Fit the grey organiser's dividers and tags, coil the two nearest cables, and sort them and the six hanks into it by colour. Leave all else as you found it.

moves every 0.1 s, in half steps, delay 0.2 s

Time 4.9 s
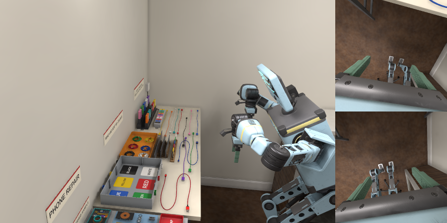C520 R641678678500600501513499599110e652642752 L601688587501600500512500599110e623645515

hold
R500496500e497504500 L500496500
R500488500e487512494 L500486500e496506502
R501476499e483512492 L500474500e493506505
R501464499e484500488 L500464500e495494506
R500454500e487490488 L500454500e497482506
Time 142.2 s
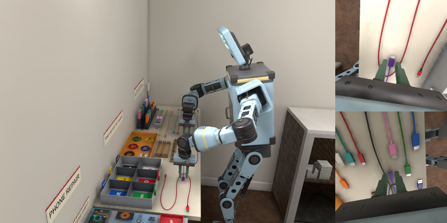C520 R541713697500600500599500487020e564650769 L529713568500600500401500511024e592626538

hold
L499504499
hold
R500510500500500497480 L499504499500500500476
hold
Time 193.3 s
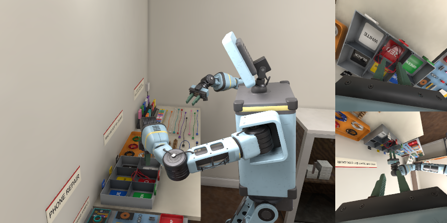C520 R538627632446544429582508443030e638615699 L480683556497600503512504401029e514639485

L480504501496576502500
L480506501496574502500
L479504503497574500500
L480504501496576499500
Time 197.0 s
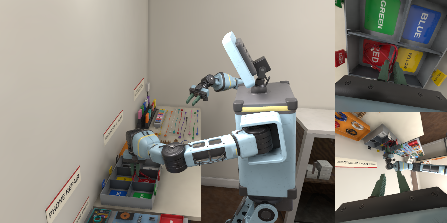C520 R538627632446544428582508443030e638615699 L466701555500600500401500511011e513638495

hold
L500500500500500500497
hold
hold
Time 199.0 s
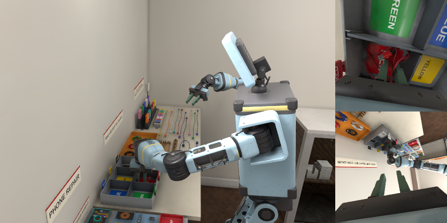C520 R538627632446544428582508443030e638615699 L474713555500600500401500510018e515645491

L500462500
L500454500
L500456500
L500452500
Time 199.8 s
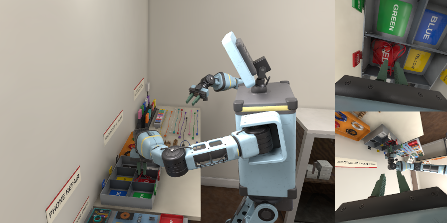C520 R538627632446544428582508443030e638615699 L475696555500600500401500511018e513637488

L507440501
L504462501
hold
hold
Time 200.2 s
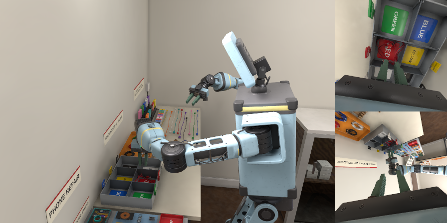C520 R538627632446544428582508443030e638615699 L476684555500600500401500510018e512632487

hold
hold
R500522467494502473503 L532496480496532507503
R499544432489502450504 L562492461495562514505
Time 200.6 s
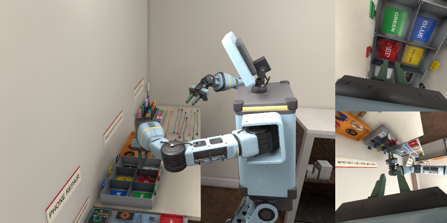C520 R538627632446544428582508443030e638615699 L476684555500600500401500510018e512632487

R498552415490504440500 L572492449492574515500
R499552418494508441500e408498495 L574494448486574512500
R500552422498510442500e406492488 L575492452479572508500
R500552422501512445504e401492481 L577492454475572504505
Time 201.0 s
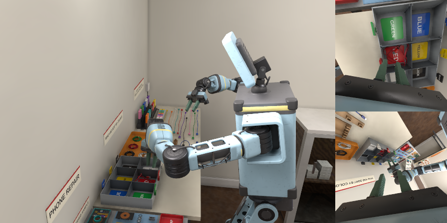C520 R537637617464558427576472441034e621616699 L490683546489599497418493557023e514630473

R499550424504516447500e402490474 L574490454472572499500
R500552422507516447500e399488466 L574494451468570493500
R500548422512518451500 L573490452467568489500e497462492
R499550424515520454503 L573492452467568483504e494442500
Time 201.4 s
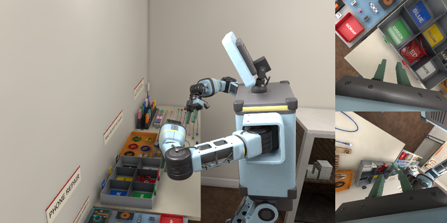C520 R537648600483570431553447433038e599614694 L506681536483597485458507591028e516627467

R499550426516522458500 L571492454466566478500e493434507
R499546426516522461500 L571490454467564471503e494438513
R500548428519524464500 L573492455468562463500e495450514
R500548428521526468503 L570494455472558459500e498460511
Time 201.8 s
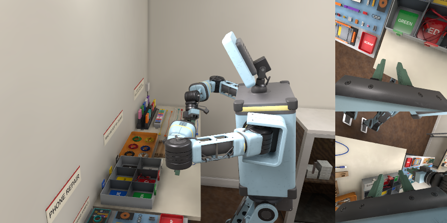C520 R537659584498581441524443421041e578610681 L522679526486594469509532594035e515614468

R498544428521526473500 L567490455476556454500e500476503
R499548429523526475500 L569494457480554450504e501498496
R499546432524526479500 L567494458487552445500
R500538438523526483500 L562492461493548448500e506502481
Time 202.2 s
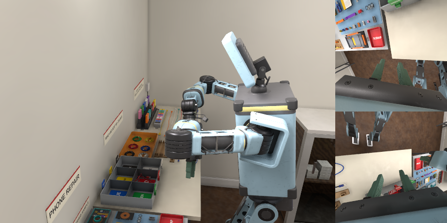C520 R537670569507589455496455411044e561607663 L537677516500590456557536573039e514609469

R501526460515516489500 L540496474495530466500e504494490
R499508486504506496503 L514498491498510487500
hold
hold
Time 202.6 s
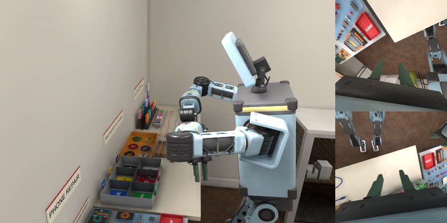C520 R536675560510593465481467408047e554606650 L545676510511587451580521556039e515609466

hold
hold
hold
hold
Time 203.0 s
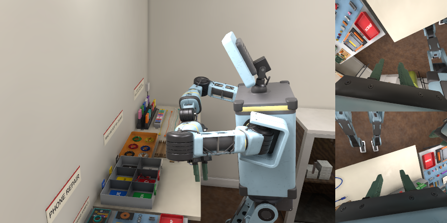C520 R536675560511593464481466408047e554606651 L545676510512587451580521557039e515609466

hold
hold
B501499499
B503496497
B506491493
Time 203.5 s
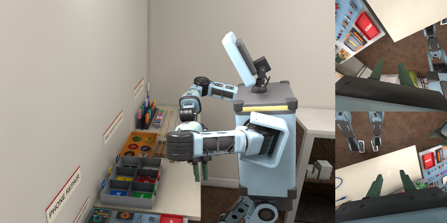C520 R536675560510593464481466408047e554606651 L545676510512587451580521557039e515609466

B509486489
B511482485
R500500503 B514478482
B516474479
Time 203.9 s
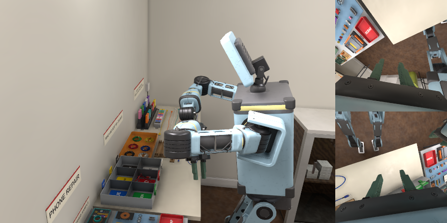C520 R535675567510593464479466408047e556606659 L543676517510587451581521555039e511609476

B519470476
B521467474
B522465472
B522464471
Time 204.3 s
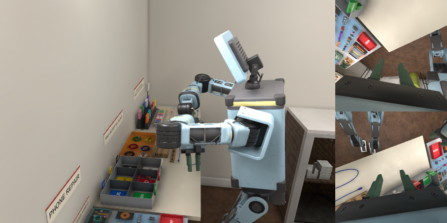C520 R533675585507593463473466410047e559606677 L537676535507587451585521549039e502609497

B523462470
B524462469
B524462469
B524462470
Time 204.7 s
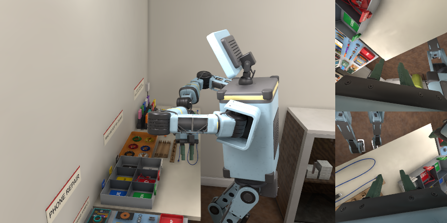C520 R531675611504593463465466413047e566606700 L531676560503587450589521542039e493609526

B523463471
B521465472
R501500499 B520467473
B519471476
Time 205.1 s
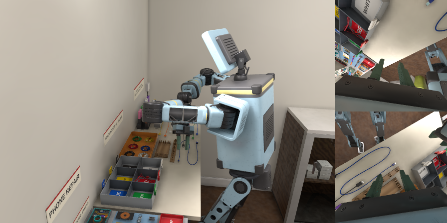C520 R532675637501593462457466416047e575606722 L527676587498587450592521533039e486609555

B517474479
B514478482
B511481485
R501500499501500501500 B509486488
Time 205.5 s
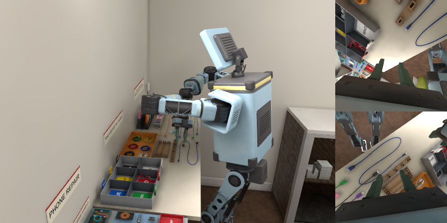C520 R534675657498593462452466419047e582606737 L526676607495586450594521527039e483609577

B506490492
B503495496
R498500496
hold
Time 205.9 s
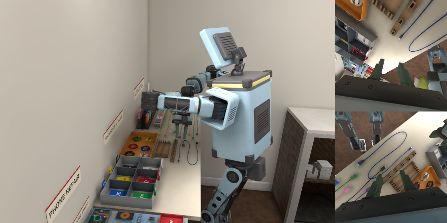C520 R536675666496593463449466421047e586606743 L526676616493586450595521524039e482609586

hold
hold
L500500503
hold
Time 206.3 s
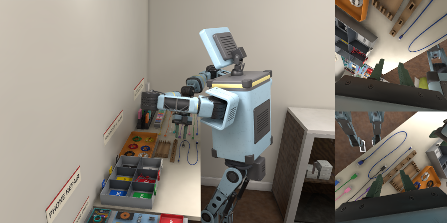C520 R536675665496593463449466421047e585606743 L526676615493587450595521524039e482609585

hold
R500502500500504497500 L500502500500502500500
R499512499499530489500 L499514499500510494500
R494526497497556479500 L497526497498516490500
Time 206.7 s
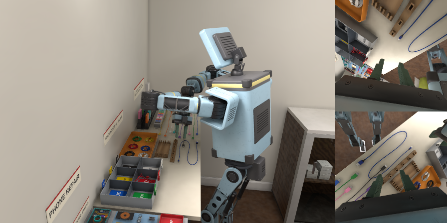C520 R536675665496593463449466421047e585606743 L526676616493587450595521524039e482609586

R494538497497568473500 L496538496498520487500
R494546497496570472500 L497546497499524486500
R497556497496570472500 L499558499499526486500
R500566500496570472500 L499568499498526485500
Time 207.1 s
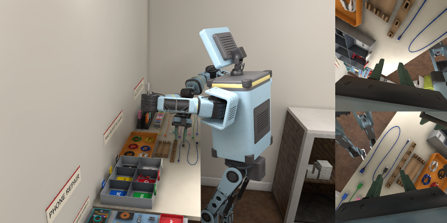C520 R535681665496593463418476449047e583607741 L525683615493587450598514511039e482615585

R500576500499570472500e484522485 L500576500498528485500
R500574500499566475500e484522482 L500574500499526486500
R500546500498540485500e491516489 L500546500500516492500
R501514501500514494500e497506497
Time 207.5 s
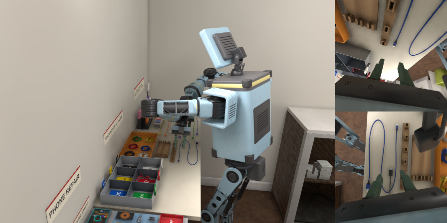C520 R535696665496593463400495498047e580613738 L525698615493586450600502491039e482624588

R501500501 L500500500
R500500500500500500500 L500500500
R499502499500500500481 L500502500500500500497
R500524494 L500522497
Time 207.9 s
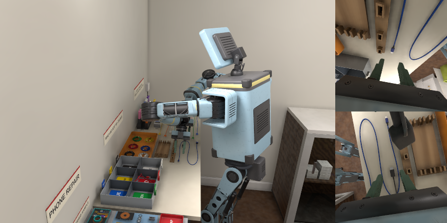C520 R535700665496593463400500510047e580614738 L525701615493587450599500487039e482625588

R501546490500502500478 L497542494e503516503
R501550490 L497546494500500500497
R498542496 L497538497
R500536497 L501534499501500501497
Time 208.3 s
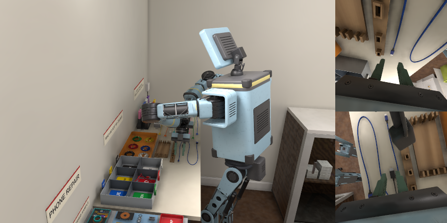C520 R535706663496593463401500511024e578618736 L525707614493586450599500487033e483628588

R500530500 L500530500
R500518500 L500518500500500500497
R500506500
L500502500500500500497
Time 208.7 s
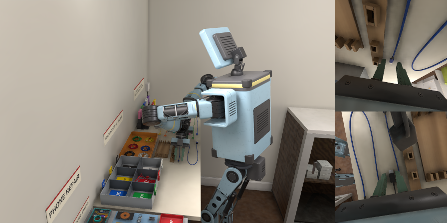C520 R534713663496593463401500511024e577622734 L525714614493587450599500487027e484632589

hold
R500502500500500500476 L499502501501500501476
hold
hold
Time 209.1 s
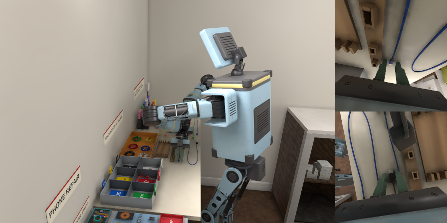C520 R534713663495593463401500511024e577622734 L525714614493586450599500486017e484632589

L496502499500500500500
L497502500
L497502500
hold
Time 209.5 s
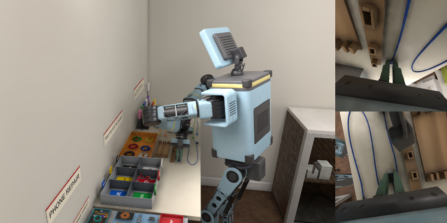C520 R534713663495593463401499511015e577622735 L525714614493587450599500486009e484632589

hold
R503480500 L497484500
R504458501500498497500 L497464500
R500452503 L497438497502494504500
R503464503 L497424492500490506500
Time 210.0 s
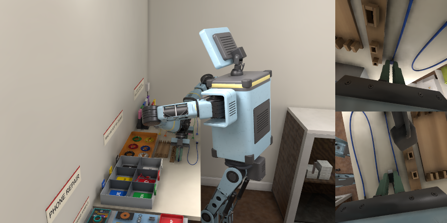C520 R534709663496593463401500511014e578619736 L524710614493587451599500486009e483630588

R502472504 L495416490500488506500
R502478504 L491414492500488506500
R500482506 L488412495500490508500e497444479
R499486504 L487410499500492508500e499440483
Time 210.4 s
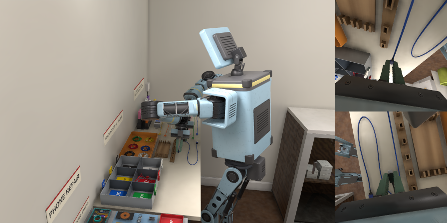C520 R535702664497593463401500510014e579615737 L523693613493587451600505495009e482620582

R500492503 L485406502499494507500e503436484
R500496500 L482404505500496506500e508420488
L483402504500498506500e512414487
L489404501500498506500e519412485
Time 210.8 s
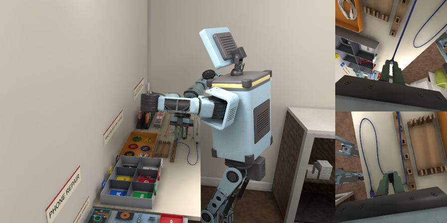C520 R535700665496593463401500510014e580614738 L520673613490587452599511499009e483605579

L491400498500500508500e523420483
L494402495500500508500e527420476
L500404492502498507500e531426471
L504402490502498507500e531436469
